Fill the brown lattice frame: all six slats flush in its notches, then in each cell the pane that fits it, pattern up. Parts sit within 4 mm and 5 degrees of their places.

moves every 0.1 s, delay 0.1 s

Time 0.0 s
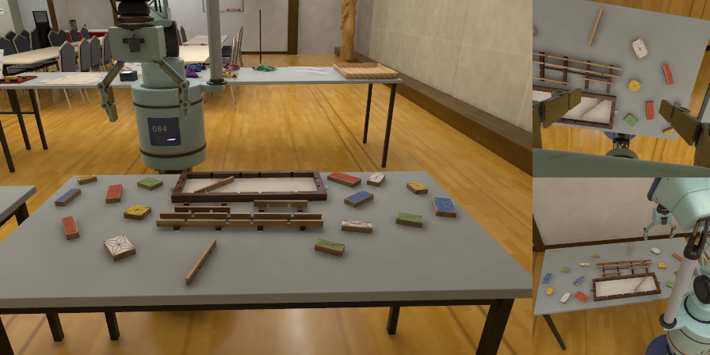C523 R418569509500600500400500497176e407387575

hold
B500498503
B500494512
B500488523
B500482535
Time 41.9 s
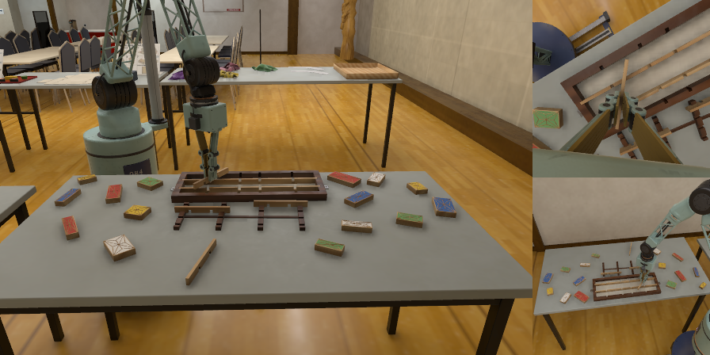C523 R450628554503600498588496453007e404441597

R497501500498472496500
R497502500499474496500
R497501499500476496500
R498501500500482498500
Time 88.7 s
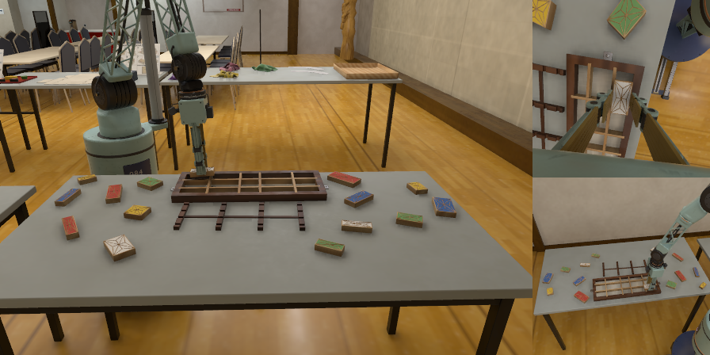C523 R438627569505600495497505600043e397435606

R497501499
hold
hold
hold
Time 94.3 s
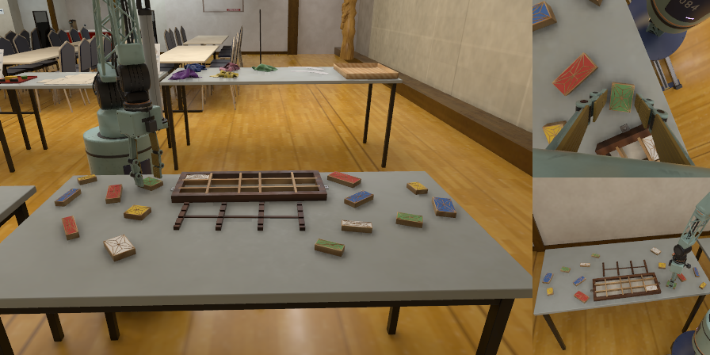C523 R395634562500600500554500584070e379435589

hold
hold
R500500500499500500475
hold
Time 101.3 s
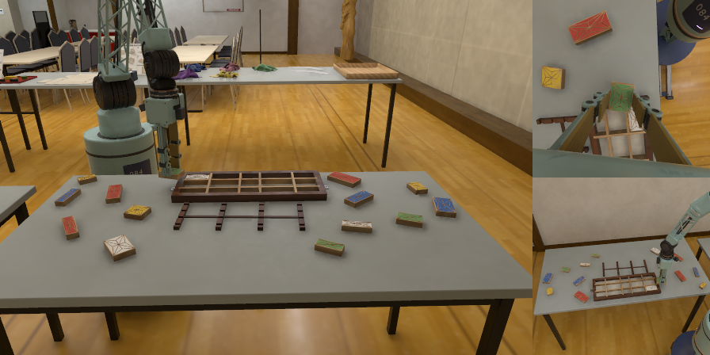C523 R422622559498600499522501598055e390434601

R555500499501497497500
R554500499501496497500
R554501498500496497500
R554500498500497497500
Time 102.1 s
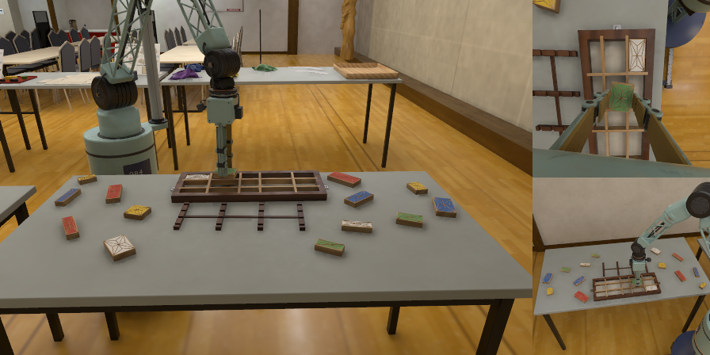C523 R469622557498600500511500599055e415445601

R554501498501497498500
R554501498501496499500
R554502498501496499500
R554502498501497499500
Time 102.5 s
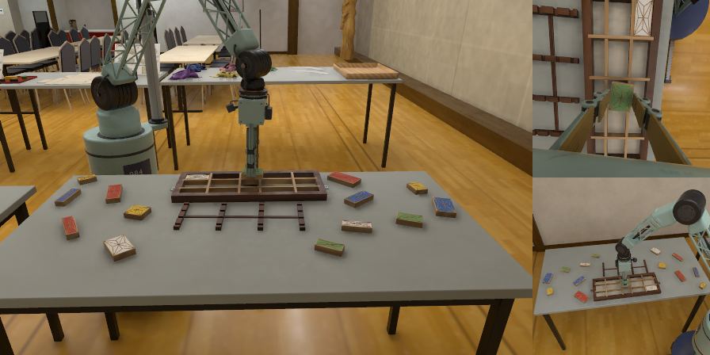C523 R493622557497600502506498600055e429454600

R554503498501497498500
R554504498501497498500
R553504498500497498500
R548504498500497498500
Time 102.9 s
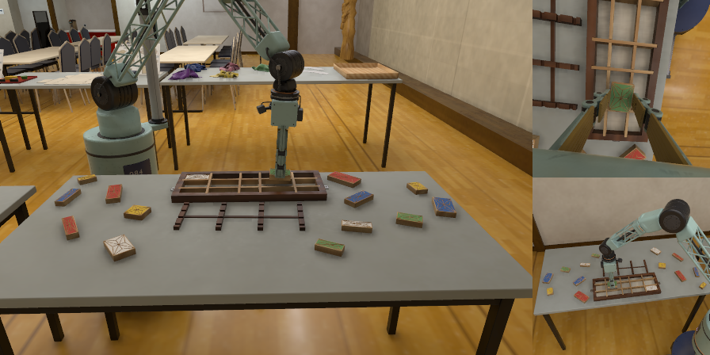C523 R516623556495600504502496600055e442466599

R540505498500497499500
R528505498
R517503499500499498500
R507501499
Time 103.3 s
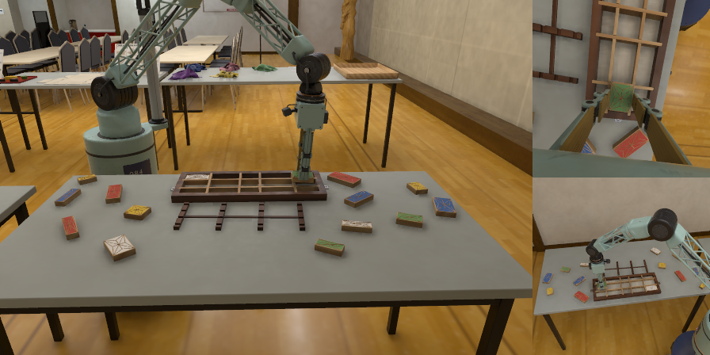C523 R531625556494600504498496600055e450474598

hold
hold
hold
hold
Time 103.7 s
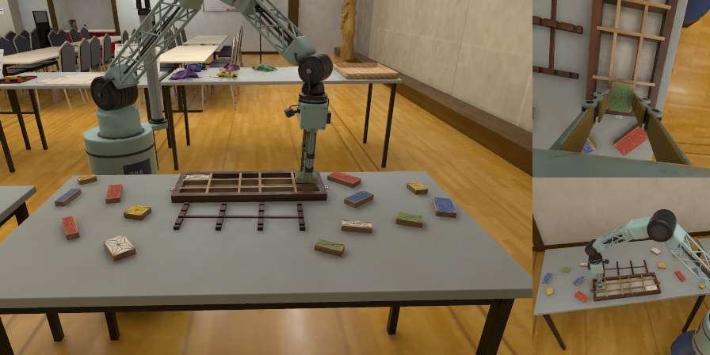C523 R533625556496600504498496600055e450474598

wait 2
R500501500
R500503500
R500505500
R500505499
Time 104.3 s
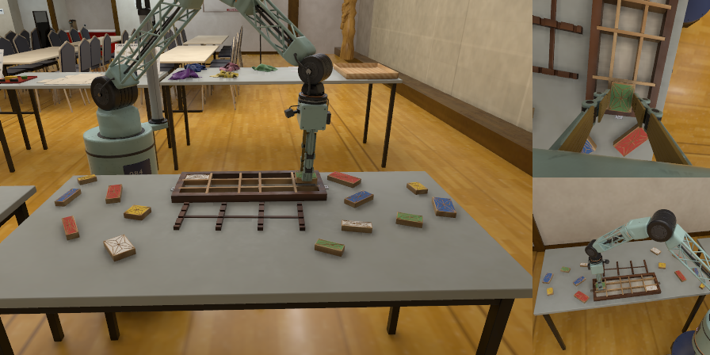C523 R533626555496600504498496600055e450474598

R501503498
R502502498
R501503500499500498500
R500504501497500497500
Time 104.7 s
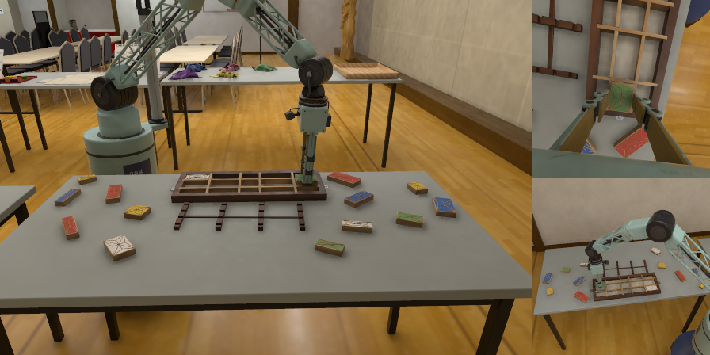C523 R533627555496600504498496600055e451476597

R499504502497500497500
R499505502498500499500
R499505501499500500500
R500503500499500500510
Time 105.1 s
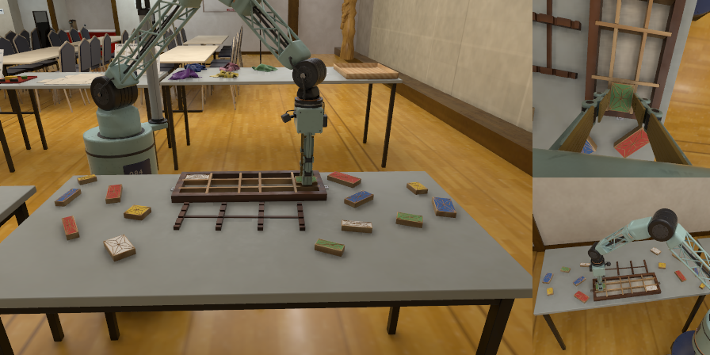C523 R533630556500600500497500600055e450473599

R500501500500500500509
R500501500
hold
hold
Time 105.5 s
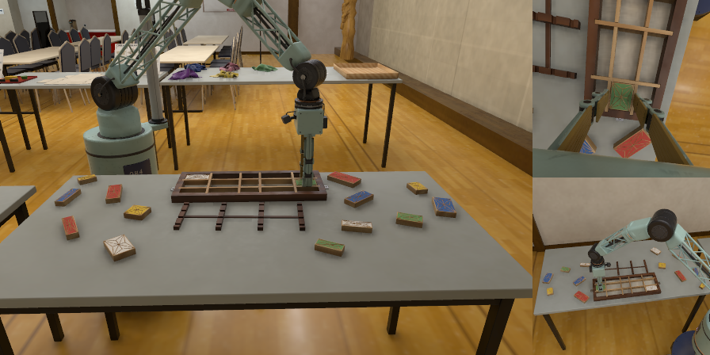C523 R533630555500600500497500600064e450473599

hold
R500495500
R502491499500500500494
R510489495500496500500
R520492489500491500500
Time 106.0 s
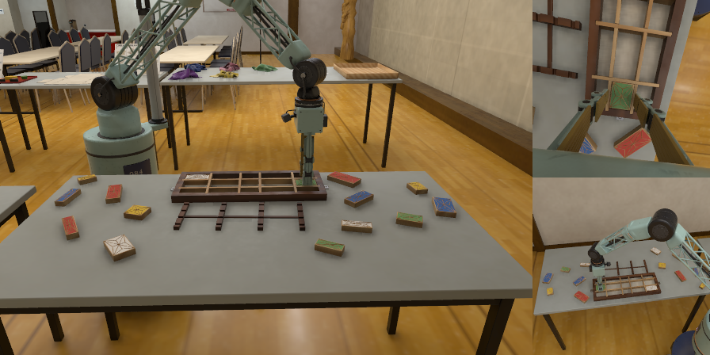C523 R533628555501600500497500600064e449473599

R530494482500486501500
R538496477500482500500
R542498476500481500500
R543499475499481499500
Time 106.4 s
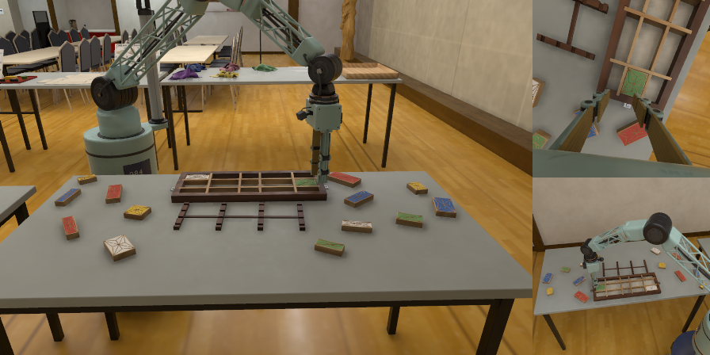C523 R547625547499600501474499597058e458486594

R543501475499481498500
R542502475499481498500
R538505478499483498500
R532507482499486498500
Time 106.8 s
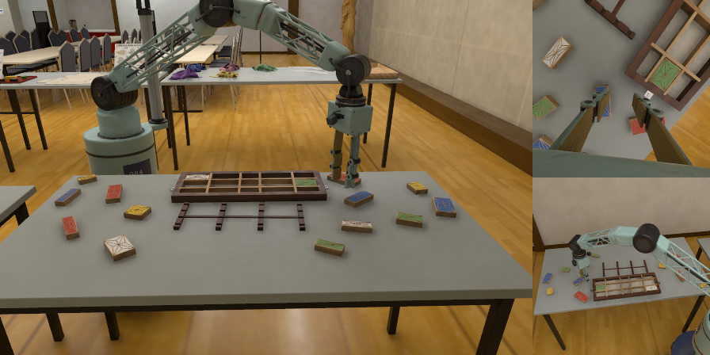C523 R565625537499600501448499585058e469507588

R522507487499490498500
R515506491499494498500
hold
hold
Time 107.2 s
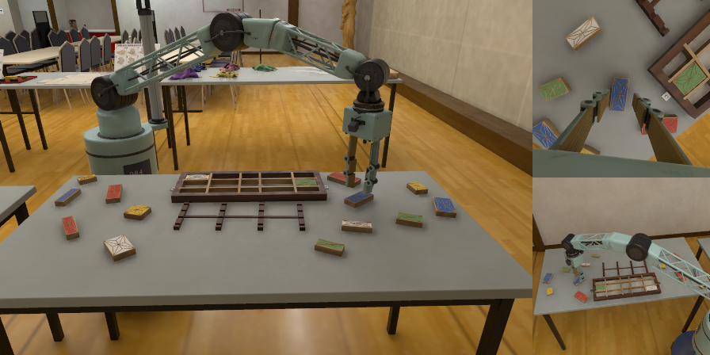C523 R574627532499600501437499578058e473518586

R500500500499500499500
hold
R501501500
R500505500
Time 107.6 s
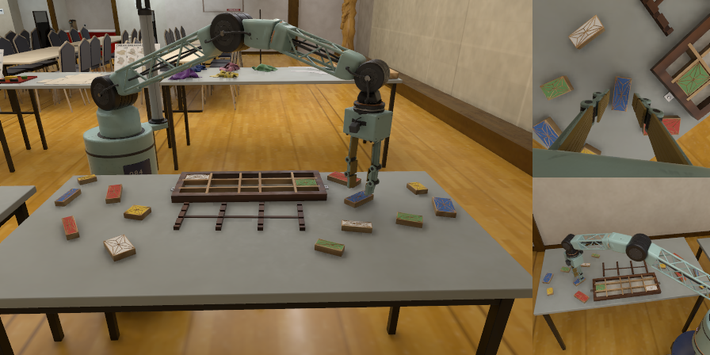C523 R574627532500600500437500578058e473517586

R500510500
R500513500
R500512500
R500509500
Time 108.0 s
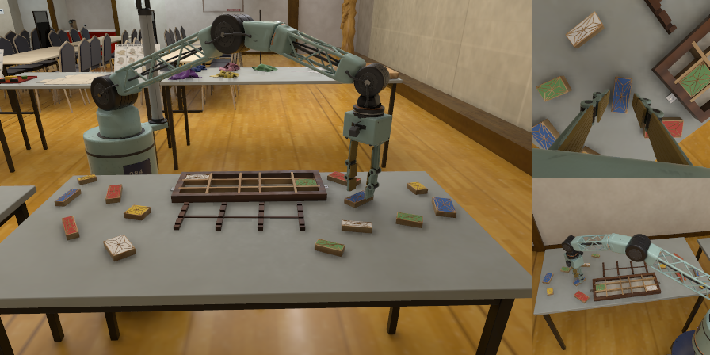C523 R574631532500600500437500578058e473518586

R500505500
hold
hold
R500500500500500500475
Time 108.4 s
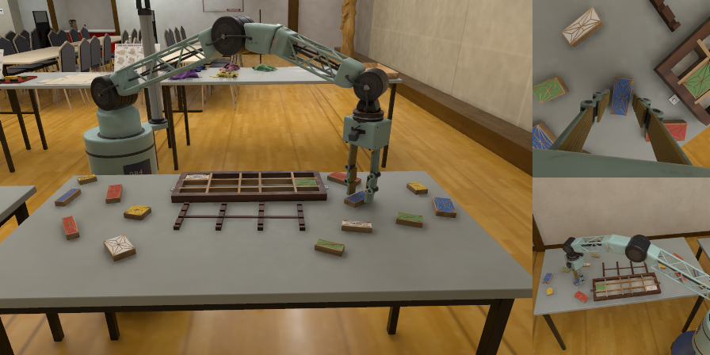C523 R574634532500600500437500578058e473519585

hold
hold
hold
hold
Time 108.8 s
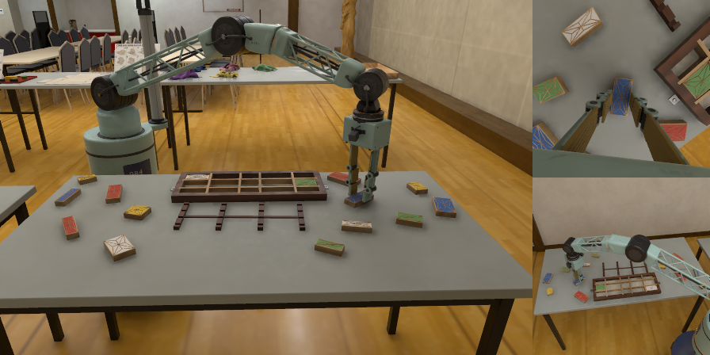C523 R574634532500600500437500578044e473519585

hold
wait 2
R500493500
R500485500
R500476500
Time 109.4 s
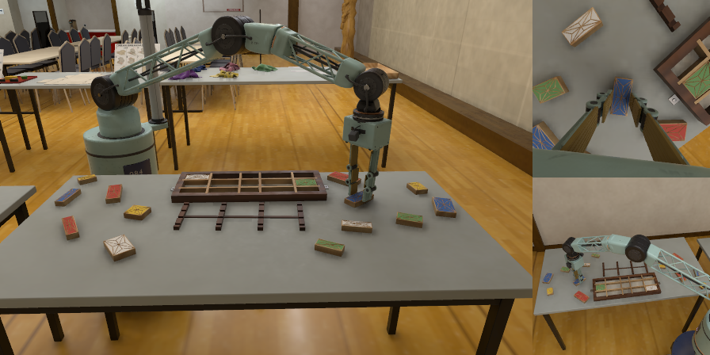C523 R574633532500600500437500578043e473519586

R498475501
R488482504500502500500
R477492508500504500500
R465496512500505500500
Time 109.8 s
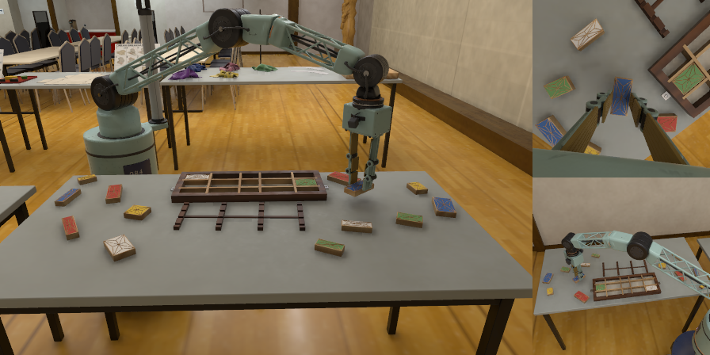C523 R571623533500600499439501579043e468507588

R457496515501507500500
R452495516501508501500
R452497516501508502500
R452499517501508502500
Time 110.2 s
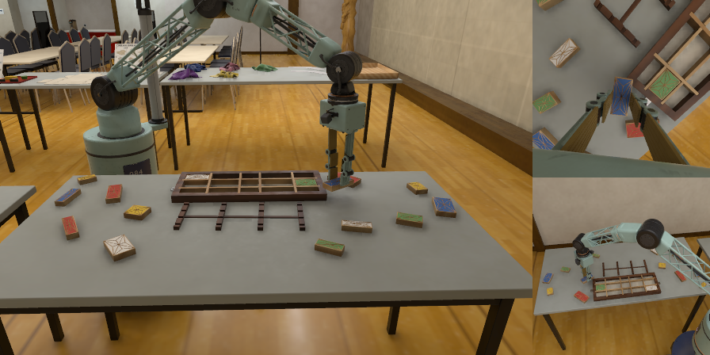C523 R552622539503600499448502585043e455484592

R452499516501508502500
R451499516501508503500
R451500516502508503500
R452500516502508502500
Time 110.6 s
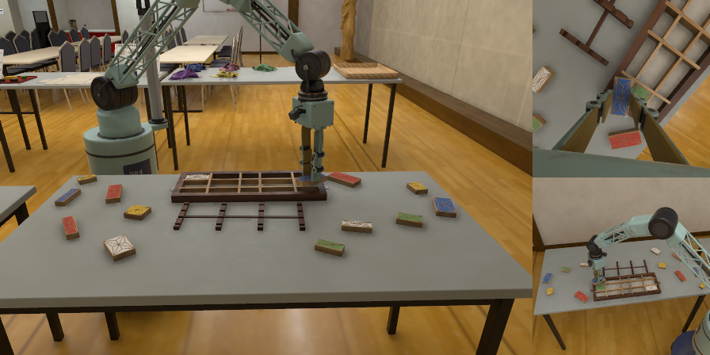C523 R533622545503600498457503590043e446472596

R452501516501508502500
R453501516500508502500
R452501516500508502500
R452500516500508501500
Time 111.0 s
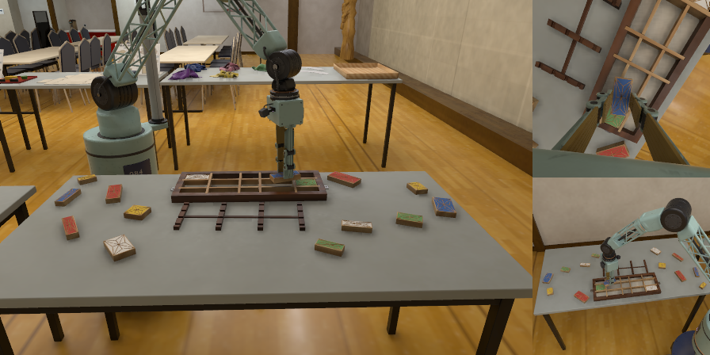C523 R509623553503600498470503595043e432456601

R452500516500508501500
R452501516500508501500
R452502516500508501500
R452503516500508501500
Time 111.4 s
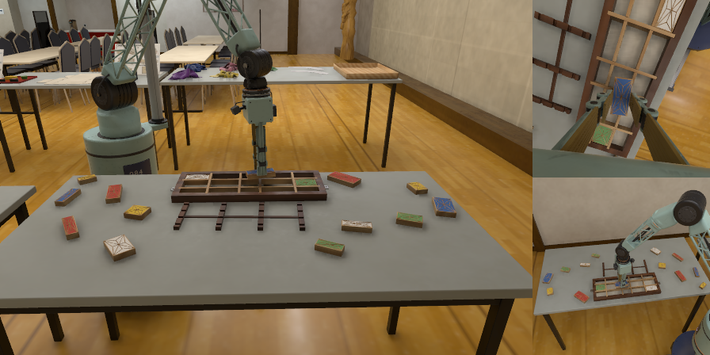C523 R491623559504600496481504598043e422449604

R453503516500508501500
R457504514500508501500
R463504512500507502500
R475503508500504502500
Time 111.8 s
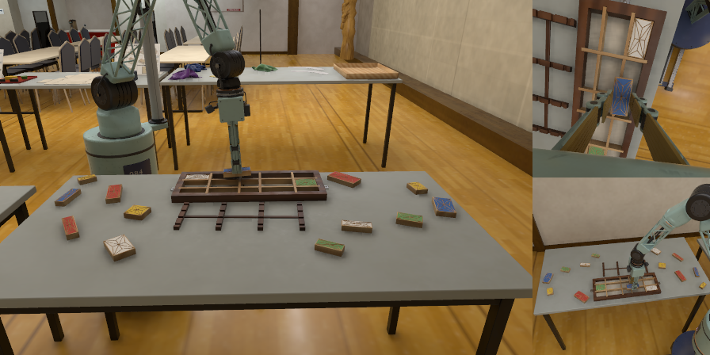C523 R468625567506600494494506600043e410440608

R485502505500502502500
R493502502
R498501500501501501500
hold
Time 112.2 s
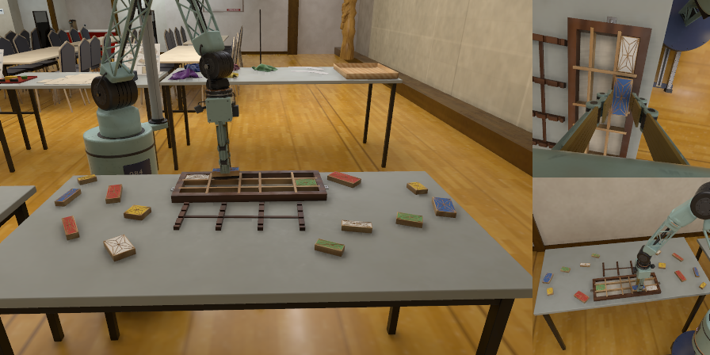C523 R462625569504600494497506600043e409439608

hold
R501500500
hold
hold
hold
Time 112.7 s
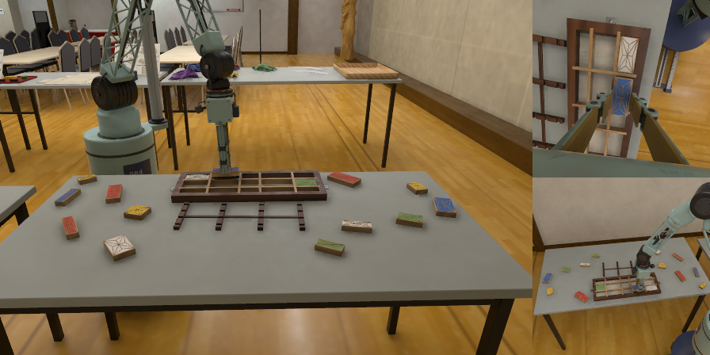C523 R462625569504600495498505600043e409440608

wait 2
R500501500
R500503500
R500505500
R499505500
R497503501
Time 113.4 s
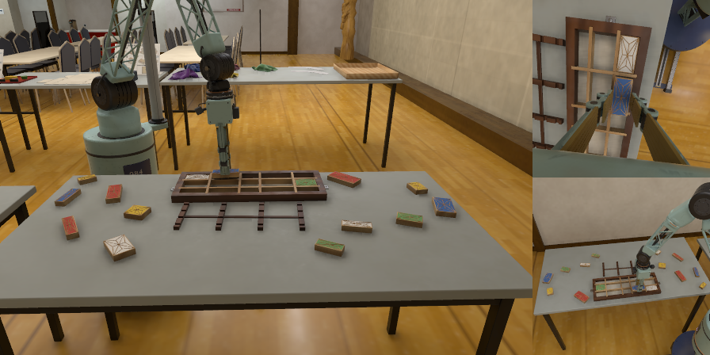C523 R462627569504600495498505600043e411441607

R498502502
R500503500502500501500
R501505499503500503500
R501505498504500503500
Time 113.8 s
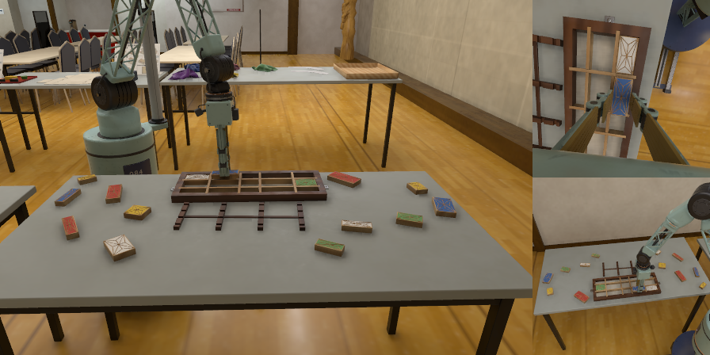C523 R462629569502600497498503600043e412442606

R501504499503500501500
R501505499
R501504500500500500510
R500502500500500500509
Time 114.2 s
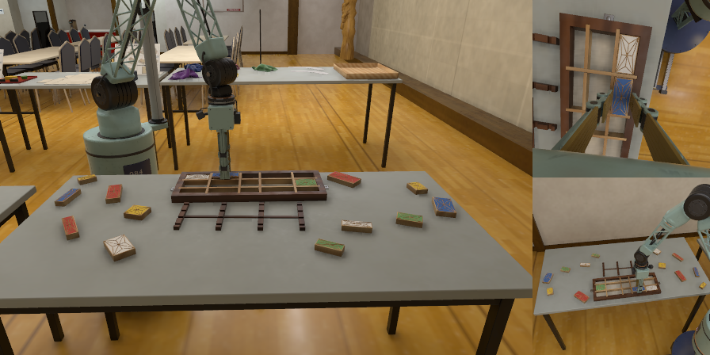C523 R462631569500600500498500600043e413444603

hold
hold
hold
R500500500
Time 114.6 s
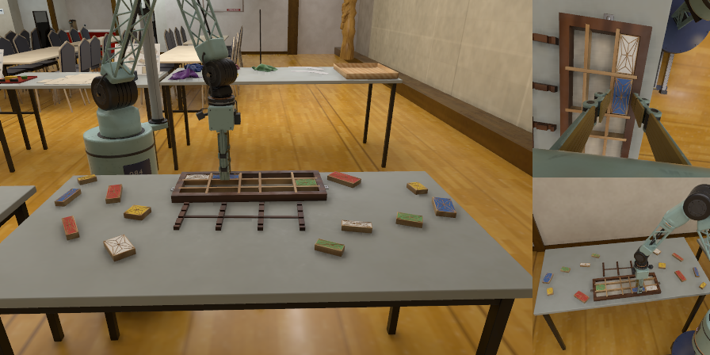C523 R462631569500600500498500600052e414444603

hold
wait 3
R500495500
R498491499500499500494
R488492497500496500500
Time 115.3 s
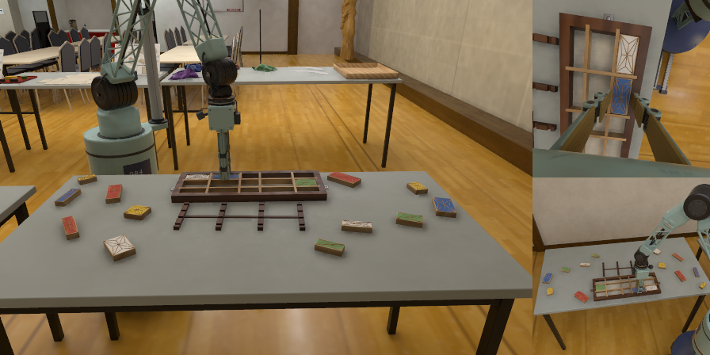C523 R462629569501600500498500600052e412443604

R476496494500492500500
R463496491500488500500
R453495488500486500500
R449496487500485501500
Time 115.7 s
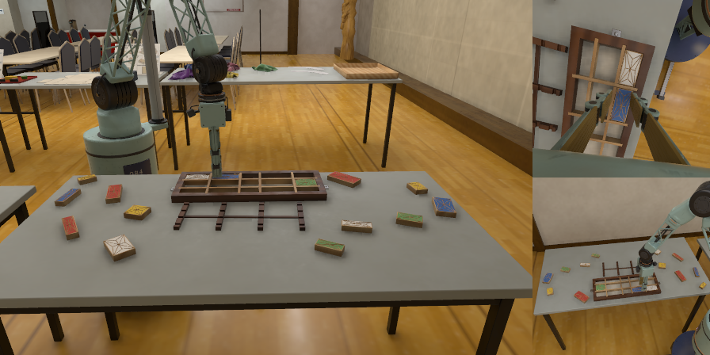C523 R450627565501600500483500599046e403439602

R449497487499484501500
R450498487499484502500
R449498487500484502500
R450499487500484502500
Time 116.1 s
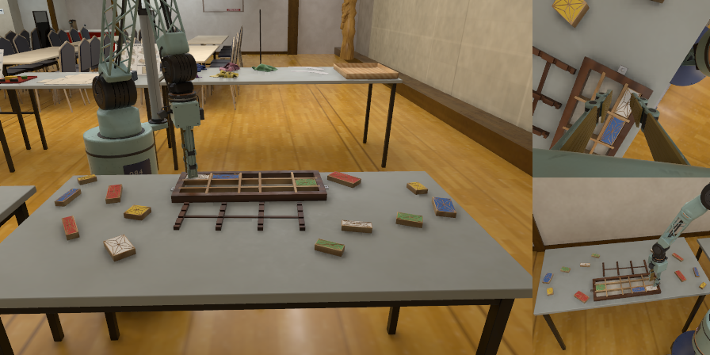C523 R428626560502600500460501592046e389435598

R449500487499484502500
R450500487499484503500
R449500487499485503500
R450500486499485503500
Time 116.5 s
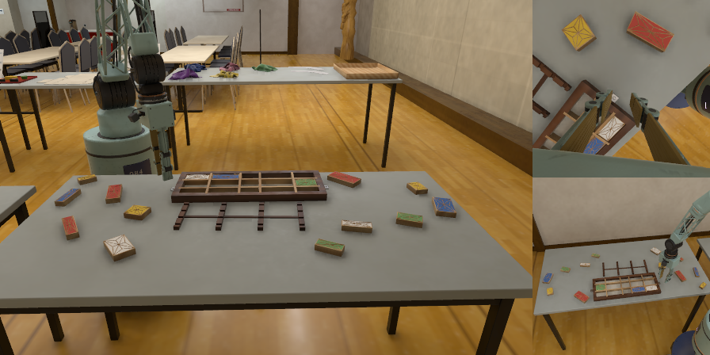C523 R406625554503600500439501579046e376433594

R449501487499484503500
R449501487499484503500
R449500487499484503500
R449500487499484503500
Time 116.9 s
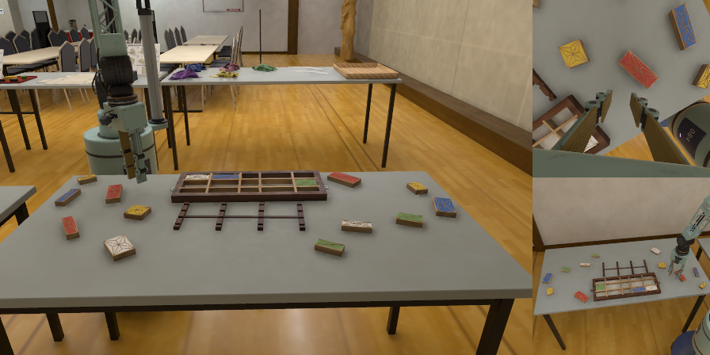C523 R384625548503600500422502562046e363432590

R449501487499485503500
R449501487500485503500
R449501487500484503500
R449503486499484503500
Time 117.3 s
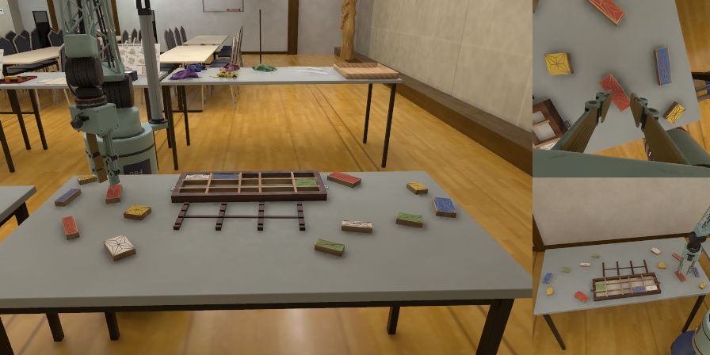C523 R361626542503600500409502542046e350432586

R450504487499485503500
R455504489499486503500
R462504490499488503500
R473504493500492503500
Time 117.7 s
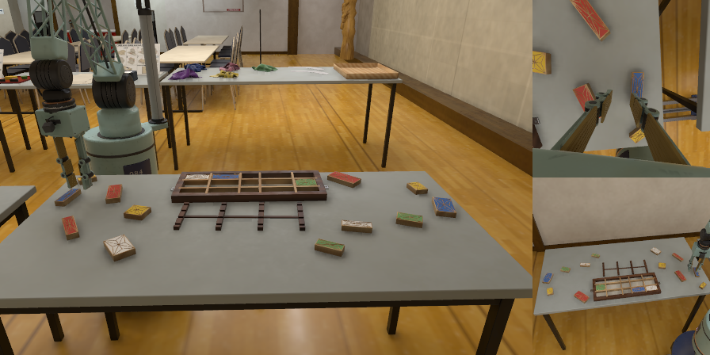C523 R341627537503600500402503520046e338434582

R483503495500495503500
R492502498
hold
hold
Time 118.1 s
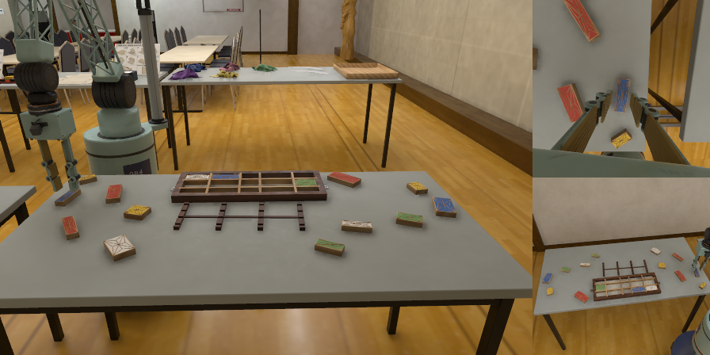C523 R335628535502600500401502513046e336435581

hold
R499504501
R498509502
R499512501
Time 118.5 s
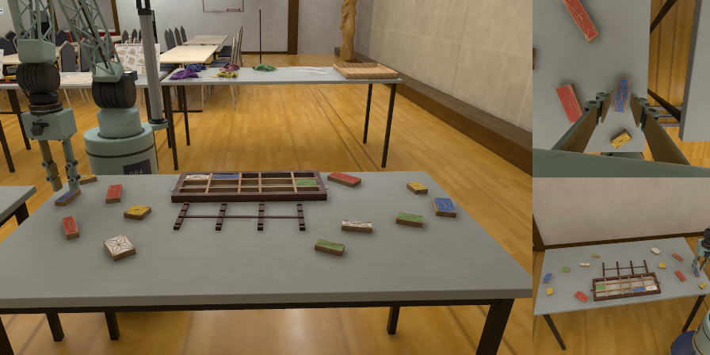C523 R335629536501600500401501514046e336435580

R500511500
R500508499
R500505500
hold
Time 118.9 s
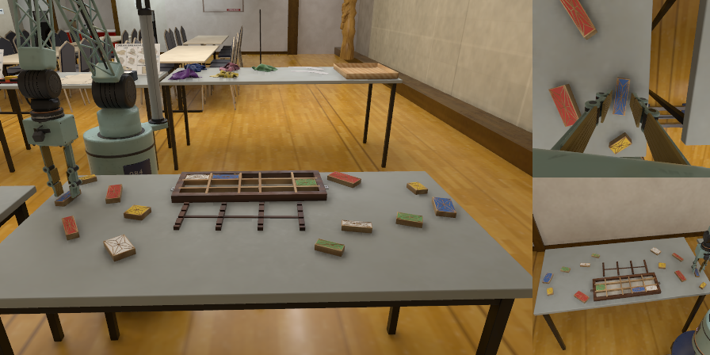C523 R334633536500600500401500514046e336438575

hold
hold
R500500500500499500475
hold
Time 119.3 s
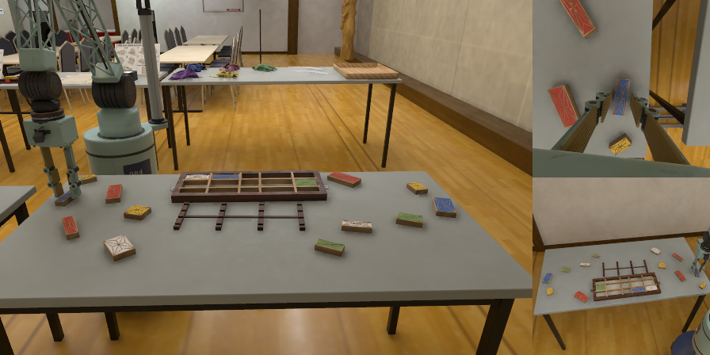C523 R335634536500600500401500513046e336438575

hold
hold
hold
hold
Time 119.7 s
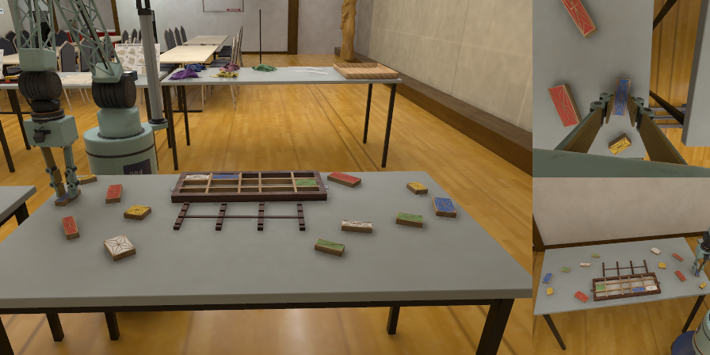C523 R335634536500600500401500513031e336438575

hold
hold
R500494500
R500487500
R500478500
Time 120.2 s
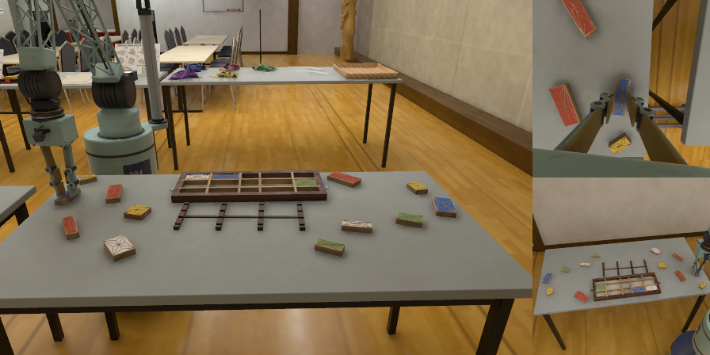C523 R335631536500600500401500513031e336436578

R502476499
R513482501500495500500
R526493501500490500500
R541497502501484500500
